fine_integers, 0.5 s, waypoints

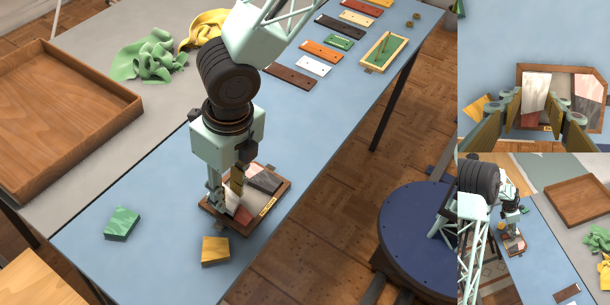R 518 674 64, 0 0 -100, -10 -100 0, 45. Camera 224 1064 799, 38 -51 -77, -80 -60 0
51836,67402,6446,-31358,1515,59,4539

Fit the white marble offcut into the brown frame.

51834,67392,5404,-31353,1517,45,4300
